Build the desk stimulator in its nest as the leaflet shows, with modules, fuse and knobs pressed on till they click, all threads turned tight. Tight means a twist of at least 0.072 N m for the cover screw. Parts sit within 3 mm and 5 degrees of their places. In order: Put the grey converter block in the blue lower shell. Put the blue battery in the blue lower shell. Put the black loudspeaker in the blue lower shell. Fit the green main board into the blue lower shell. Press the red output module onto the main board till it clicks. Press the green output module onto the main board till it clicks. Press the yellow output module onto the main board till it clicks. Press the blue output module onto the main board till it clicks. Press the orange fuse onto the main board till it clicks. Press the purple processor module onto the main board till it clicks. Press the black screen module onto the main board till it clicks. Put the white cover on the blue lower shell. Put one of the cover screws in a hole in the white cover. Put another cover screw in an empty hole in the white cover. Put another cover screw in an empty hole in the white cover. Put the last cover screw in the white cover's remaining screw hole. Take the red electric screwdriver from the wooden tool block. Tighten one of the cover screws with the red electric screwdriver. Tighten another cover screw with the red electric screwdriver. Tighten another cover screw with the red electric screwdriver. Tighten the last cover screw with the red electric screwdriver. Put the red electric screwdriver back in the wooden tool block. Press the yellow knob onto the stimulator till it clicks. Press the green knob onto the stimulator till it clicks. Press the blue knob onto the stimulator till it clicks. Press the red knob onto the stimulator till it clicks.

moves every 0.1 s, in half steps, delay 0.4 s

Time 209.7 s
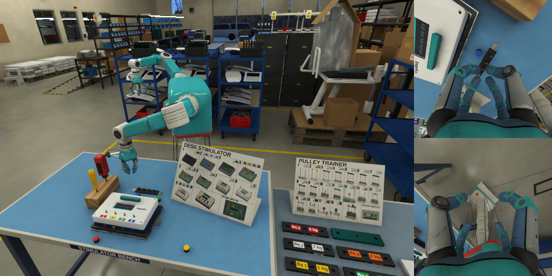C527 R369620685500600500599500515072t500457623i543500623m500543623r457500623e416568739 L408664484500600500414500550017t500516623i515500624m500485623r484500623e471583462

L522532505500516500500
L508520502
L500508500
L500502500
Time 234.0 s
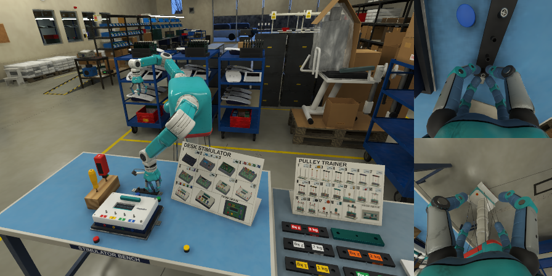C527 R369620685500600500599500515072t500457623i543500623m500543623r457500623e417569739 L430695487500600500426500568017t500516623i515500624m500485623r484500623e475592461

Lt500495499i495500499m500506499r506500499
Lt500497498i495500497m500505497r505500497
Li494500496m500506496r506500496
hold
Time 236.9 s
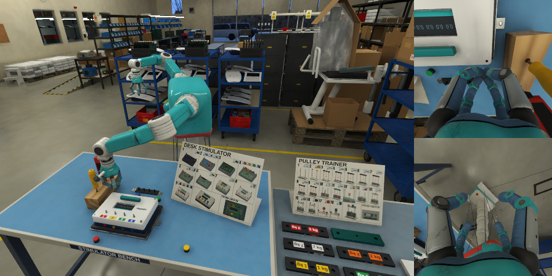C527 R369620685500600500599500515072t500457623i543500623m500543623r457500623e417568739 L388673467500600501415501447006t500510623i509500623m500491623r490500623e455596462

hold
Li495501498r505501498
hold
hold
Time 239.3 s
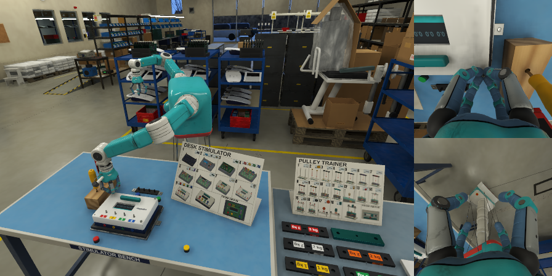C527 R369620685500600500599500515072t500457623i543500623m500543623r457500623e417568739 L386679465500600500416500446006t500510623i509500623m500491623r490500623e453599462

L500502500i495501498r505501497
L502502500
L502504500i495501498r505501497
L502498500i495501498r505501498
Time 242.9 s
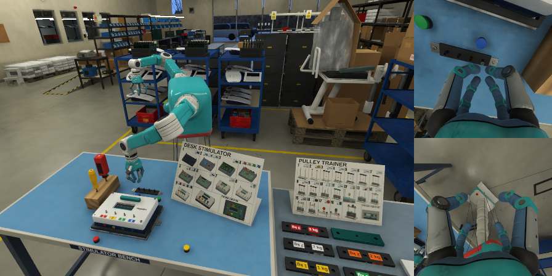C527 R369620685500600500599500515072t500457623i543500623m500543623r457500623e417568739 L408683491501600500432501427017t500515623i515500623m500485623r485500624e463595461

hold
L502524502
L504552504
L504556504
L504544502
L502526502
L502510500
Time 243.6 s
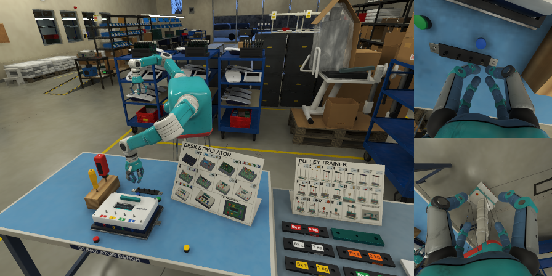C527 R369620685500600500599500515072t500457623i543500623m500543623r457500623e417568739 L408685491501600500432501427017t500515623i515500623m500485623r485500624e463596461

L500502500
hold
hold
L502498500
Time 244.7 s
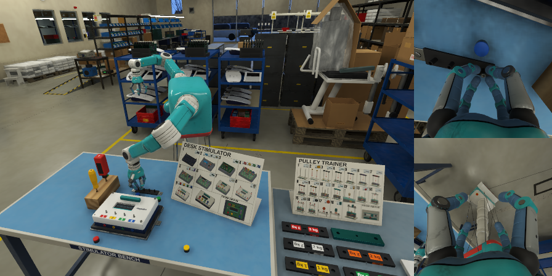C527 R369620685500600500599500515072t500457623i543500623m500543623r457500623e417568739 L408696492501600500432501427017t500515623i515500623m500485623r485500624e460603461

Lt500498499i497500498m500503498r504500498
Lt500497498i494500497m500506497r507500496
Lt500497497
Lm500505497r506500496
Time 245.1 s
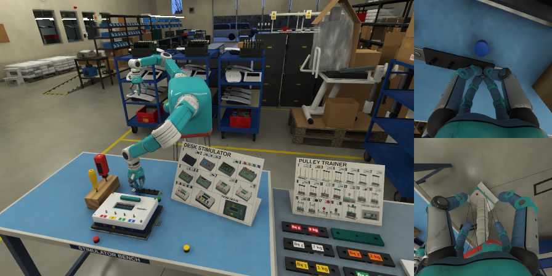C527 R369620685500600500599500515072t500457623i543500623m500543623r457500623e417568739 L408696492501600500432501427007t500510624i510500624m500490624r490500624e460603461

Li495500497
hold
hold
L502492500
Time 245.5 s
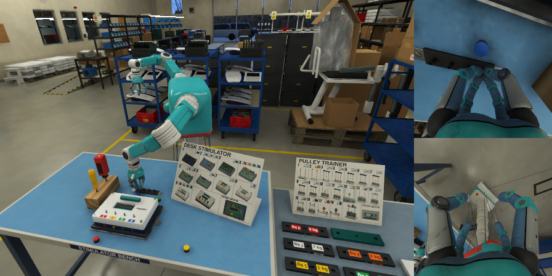C527 R369620685500600500599500515072t500457623i543500623m500543623r457500623e417568739 L408695492501600500432501427006t500510624i510500624m500491623r491500624e460603461

L502486500
L500478500
L498470498500498500500
L491452481500492500500
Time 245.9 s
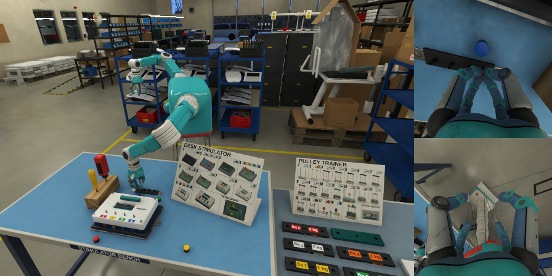C527 R369620685500600500599500515072t500457623i543500623m500543623r457500623e417568739 L408696492501600500432501427006t500510623i510500623m500491623r491500623e460603461

L482436463500482500500
L474430442500458500500
L466430428500434500500
L461442417500422500500
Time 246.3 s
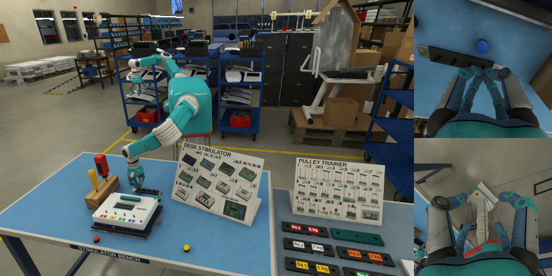C527 R369620685500600500599500515072t500457623i543500623m500543623r457500623e417568739 L408691492501600500433501426006t500510623i510500623m500491623r491500623e461601461

L457456411500422500500e488486503
L456472405500422500500e478500503
L454482403500422500500
L456494403500422498500i494501498m500504499r505501498
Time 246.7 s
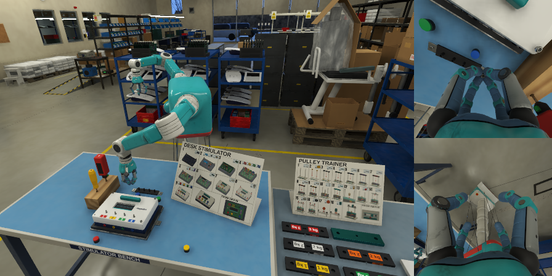C527 R369620685500600500599500515072t500457623i543500623m500543623r457500623e417568739 L402677480501600500458500409006t500510623i510500623m500491623r491500623e464593461

L454498401500424500500
L454500403498426500500
L458502407498432500500
L467508422498454500500
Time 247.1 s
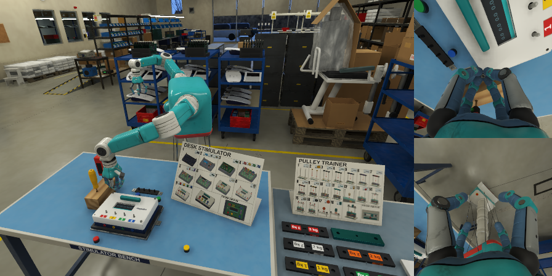C527 R369620685500600500599500515072t500457623i543500623m500543623r457500623e417569739 L393671460500600501517501401006t500510623i510500623m500491623r491500623e460594462

L476514442498478500500
L488516471
L498514492
L502510498
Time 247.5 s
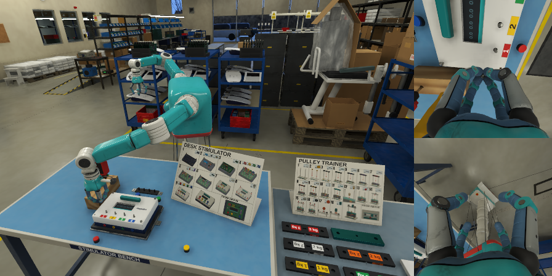C527 R369620685500600500599500515072t500457623i543500623m500543623r457500623e417569739 L382671439500600502566501425006t500510623i509500624m500491624r491500624e447601464

hold
hold
hold
L502498500
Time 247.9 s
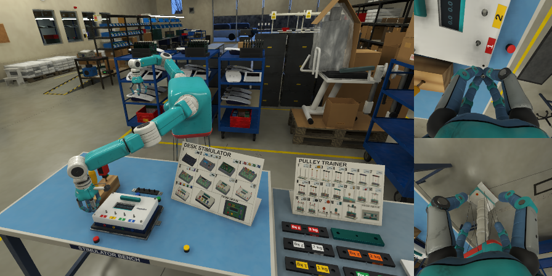C527 R369620685500600500599500515072t500457623i543500623m500543623r457500623e417569739 L379675431501600501573500432006t500510623i510500624m500491624r491500624e439606468

hold
hold
Lt500497499i494501497m500505497r505501498
hold
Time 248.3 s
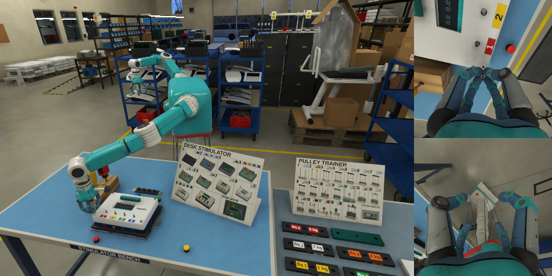C527 R369620685500600500599500515072t500457623i543500623m500543623r457500623e417569739 L379676431501600501573500432006t500510623i510500624m500491624r491500624e438607468

hold
L502500500i494501496r505501497
L504504500
L506506500t500497499i497500499r505500498
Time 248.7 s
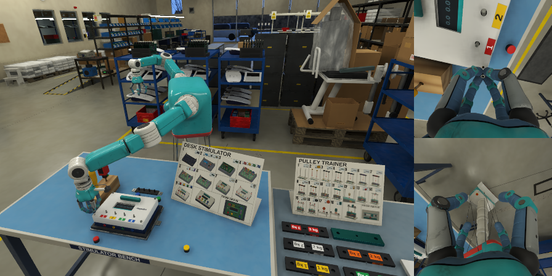C527 R369620685500600500599500515072t500457623i543500623m500543623r457500623e417569739 L379676431500600501573500432006t500510623i510500624m500491624r491500624e438607468

L504506500
L502504500
L500504502i497500498r504500498
hold
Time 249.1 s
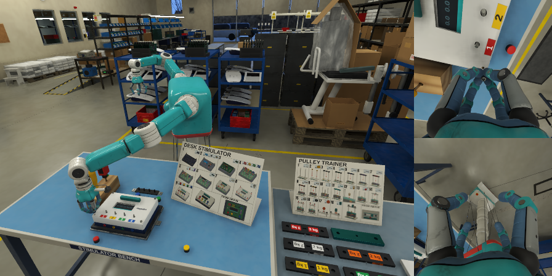C527 R369620685500600500599500515072t500457623i543500623m500543623r457500623e417569739 L379677431501600501573500432002t500508623i507500622m500493622r493500623e439607468

L502500500
L502500500
L500502500
hold
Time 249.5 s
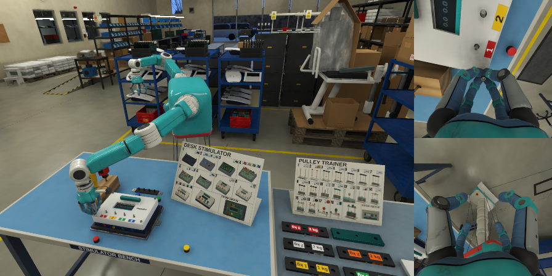C527 R369620685500600500599500515072t500457623i543500623m500543623r457500623e417569739 L379678431500600501573500432001t500508623i507500623m500493622r493500623e439608468

L500500500
L502500500
L502502500
L502502500
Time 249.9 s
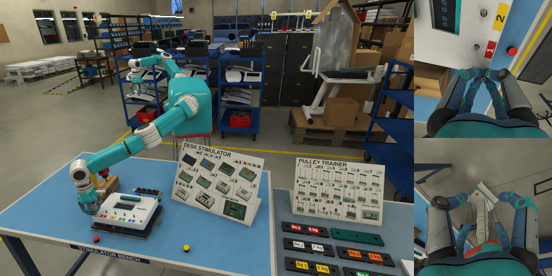C527 R369620685500600500599500515072t500457623i543500623m500543623r457500623e417569739 L379679431500600501573500432001t500508623i507500622m500493622r493500623e438608468

L500502502
L500502502
L502504500
hold
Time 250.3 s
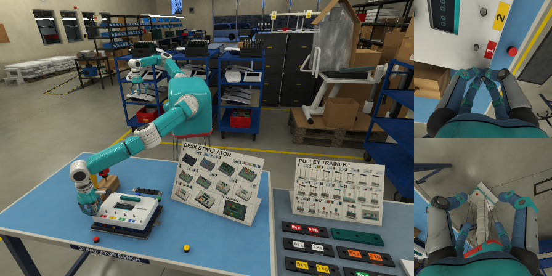C527 R369620685500600500599500515072t500457623i543500623m500543623r457500623e417569739 L379680431500600501573500432001t500508623i507500622m500493622r493500623e438609468

L502496500
hold
hold
hold
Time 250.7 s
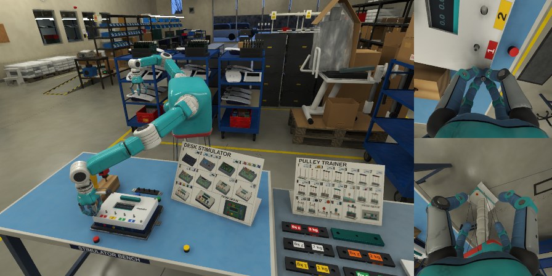C527 R369620685500600500599500515072t500457623i543500623m500543623r457500623e417569739 L379681431500600501573500432001t500508623i508500622m500493622r493500623e438609468

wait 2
L502492500
L502488500500498502500
L502488500
L502494500
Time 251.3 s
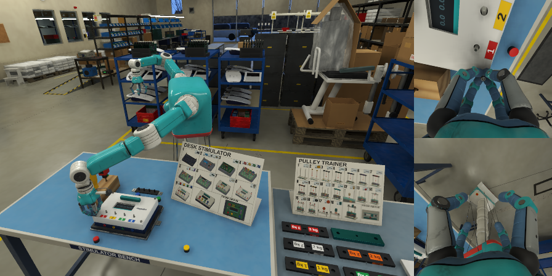C527 R369620685500600500599500515072t500457623i543500623m500543623r457500623e417569739 L379680431500600501573500432001t500508623i508500622m500493622r493500623e438609468

hold
hold
Lt500499499i498500499m501501499r502500499
Lt500501500i499500500m500501500r501500500
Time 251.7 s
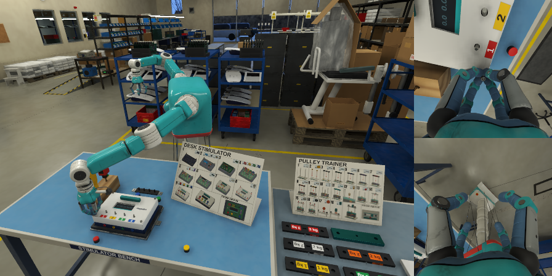C527 R369620685500600500599500515072t500457623i543500623m500543623r457500623e417569739 L379679431500600501574501433001t500508623i508500622m500493622r493500623e439608468

Lt500502500i502500500m500498500r498500500
Lt500503500i503500500m500497500r497500500
Lt500503500i504500500m500496500r497500500
Li503500500m500497500r497500500
Lr497500500
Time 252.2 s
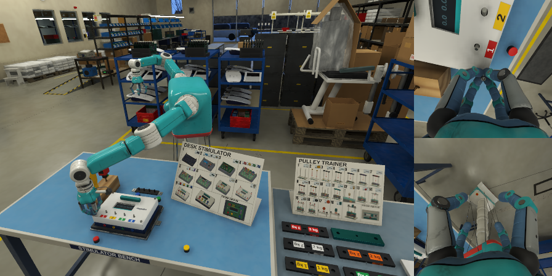C527 R369620685500600500599500515072t500457623i543500623m500543623r457500623e417569739 L379679431500600501574501433003t500509623i508500623m500493622r493500623e439608468

Lt500501500m500498501
Li501500501r498500500
hold
hold
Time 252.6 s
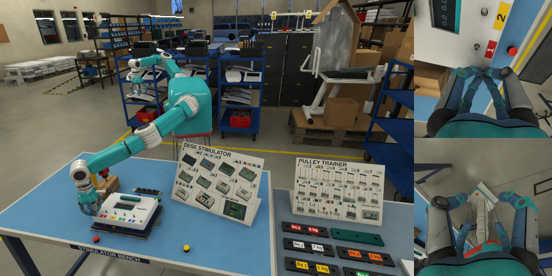C527 R369620685500600500599500515072t500457623i543500623m500543623r457500623e417569739 L379679431500600501574501433009t500512623i511500622m500490622r490500623e439608468

Lt500495500i495500500m500504500r505500500
Lr505500500
Li494500500m500505500r505500500
Lt500495500i494500500m500505500r505500500
Lt500495500i494500500m500505500r506500500
Lt500495500i499500499m500506500
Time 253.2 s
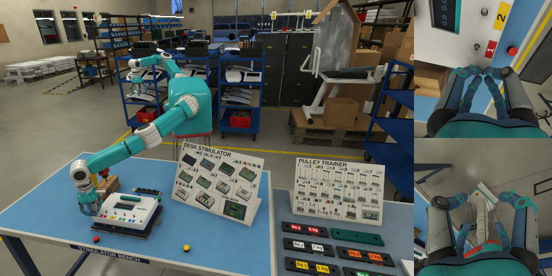C527 R369620685500600500599500515072t500457623i543500623m500543623r457500623e417569739 L379679431500600501574501433010t500512623i512500623m500488623r488500623e439608468

Lt500497497i493500495m500506496r506500496
Li493500495
Lt500494497i489500497m500509496r509500496
Li490500497
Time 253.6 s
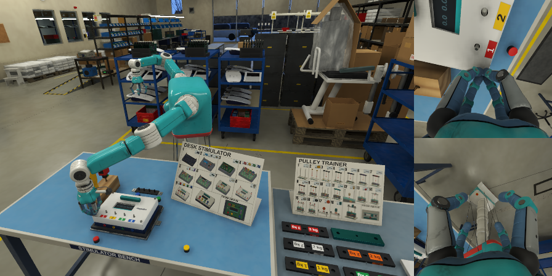C527 R369620685500600500599500515072t500457623i543500623m500543623r457500623e417569739 L379679431500600501574501433002t500507624i508500625m500492624r492500625e439608468

Lr509500497
hold
hold
L502484500i491500495m500508495
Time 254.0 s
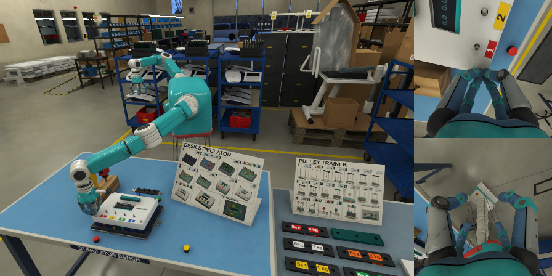C527 R369620685500600500599500515072t500457623i543500623m500543623r457500623e417569739 L379679431500600501574501433001t500507623i507500624m500493624r493500624e439608468

L502470500t500498498i496500497m500504497r504500497
L500464500t500505499i504500498m500496498r496500498
L500468500t500509499i509500498m500491498r491500498
L502480500t500509499i509500499m500491499r491500499
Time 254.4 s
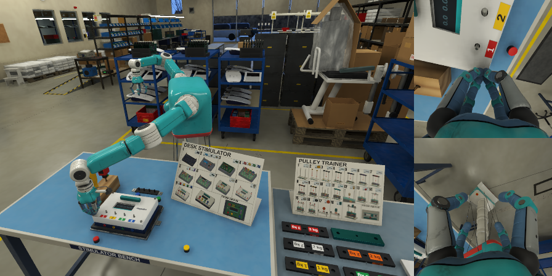C527 R369620685500600500599500515072t500457623i543500623m500543623r457500623e417569739 L379678431500600501574501433000t500507624i507500625m500493625r493500625e439608468

L502490500
Li504500500
hold
hold
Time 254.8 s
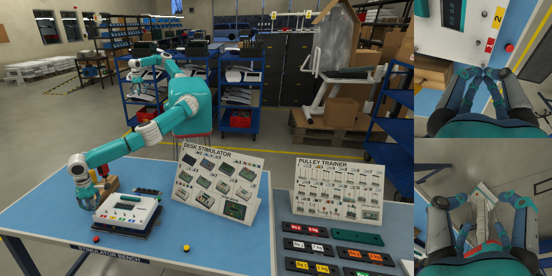C527 R369620685500600500599500515072t500457623i543500623m500543623r457500623e417569739 L379672431500600501574501433011t500513623i511500623m500489623r489500623e440605467

hold
L496472526500510500500t500508500i509500500m500491500r492500500
L491444554500520500500t500517500i517500500m500483500r483500500
L487422577500536500500t500517500i518500500m500482500r482500500
L486412593500552500500
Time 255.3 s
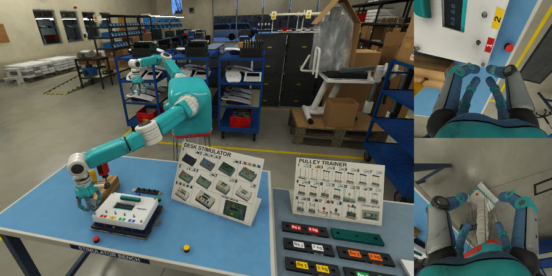C527 R369620685500600500599500515072t500457623i543500623m500543623r457500623e417569739 L379672431500600501574501433020t500517623i517500623m500483623r483500623e440604467

L484408597500560500500
L482410599500560500500
L481422609500560500500
L481436617500558500500
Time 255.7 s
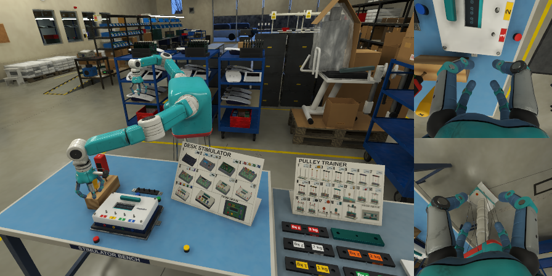C527 R369620685500600500599500515072t500457623i543500623m500543623r457500623e417569739 L377659444500600501558501419051t500533623i531500623m500469623r469500624e444598465

L479456617502556500500
L481474611502550500500
L484488589500532500500
L490496564500516500500
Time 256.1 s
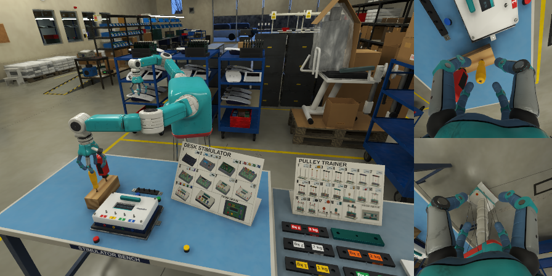C527 R369620685500600500599500515072t500457623i543500623m500543623r457500623e417569739 L373642467500600500517500401058t500535623i536500623m500464623r464500624e445590466

L496498536
L499498514
hold
hold
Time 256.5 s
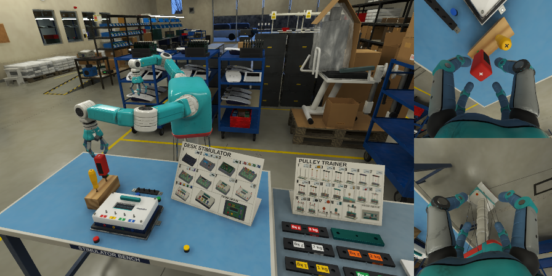C527 R369620685500600500599500515072t500457623i543500623m500543623r457500623e417569739 L369637489500600500486499401058t500535623i536500623m500464623r464500624e439589469

L498524500500502500500
L494550502500502498500
L494566502
L496570500
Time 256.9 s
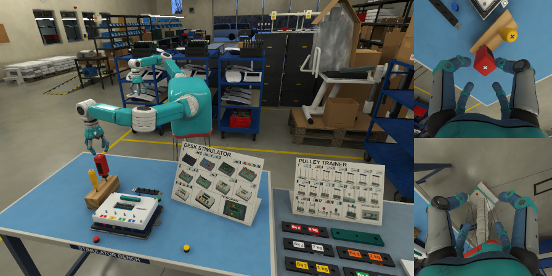C527 R369620685500600500599500515072t500457623i543500623m500543623r457500623e417569739 L368637492500600500485500401058t500535623i536500623m500464623r464500624e437589470

L500570500e496524500
L502564500e498518500
L502550502e498520500
L502536500
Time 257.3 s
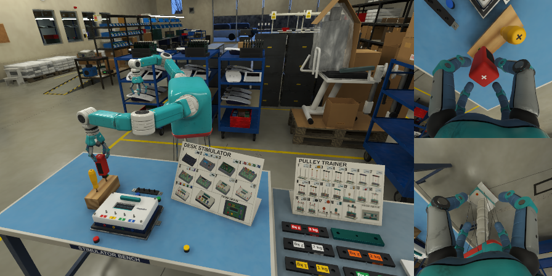C527 R369620685500600500599500515072t500457623i543500623m500543623r457500623e417569739 L367649492501600500484500401058t500535623i536500623m500464623r464500624e435593470

L502518500
hold
hold
L502496500500502500500t500496500i496500500m500505500r505500500
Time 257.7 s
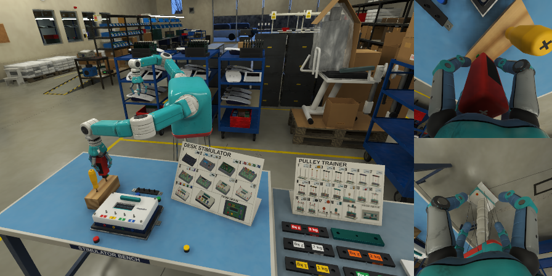C527 R369620685500600500599500515072t500457623i543500623m500543623r457500623e417569739 L367662492501600500484500401058t500535623i536500623m500464623r464500624e434598470

Lt500488500i488500500m500512500r513500500
Lm500513500
Lt500490500i488500500m500511500
Lt500493497i489500496m500512495r512500495
Lt500481489i472500484m500529483r529500483
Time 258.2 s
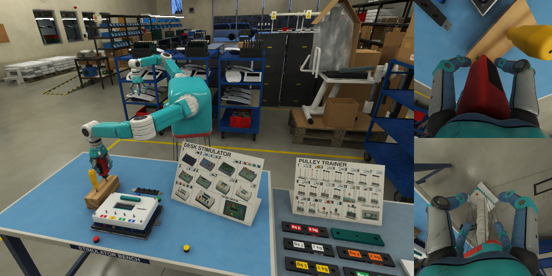C527 R369620685500600500599500515072t500457623i543500623m500543623r457500623e417569739 L367663492501600500483500401057t500535623i535500623m500465623r465500624e434599470

Lt500470479i459500468m500542466r542500467
Lt500469478i458500466m500542465r542500465
Lt500470479i459500467m500542466r542500466
Lt500470480i459500468m500542467r541500467
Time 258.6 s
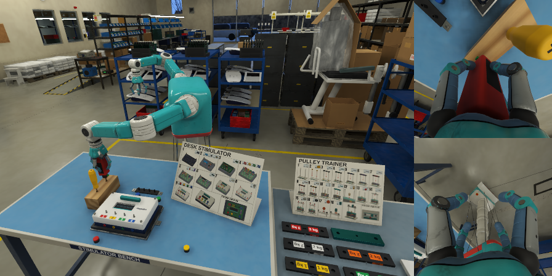C527 R369620685500600500599500515072t500457623i543500623m500543623r457500623e417569739 L367663492501600500483500401038t500525624i526500624m500474624r474500624e434599470

hold
L502484500
L502468500
L502448500
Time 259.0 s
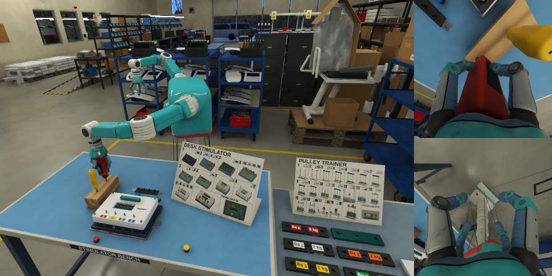C527 R369620685500600500599500515072t500457623i543500623m500543623r457500623e417569739 L367664492501600500483500401035t500524621i524500622m500475622r476500622e434599470

L502432500
L502422500
L502420500
L506424494
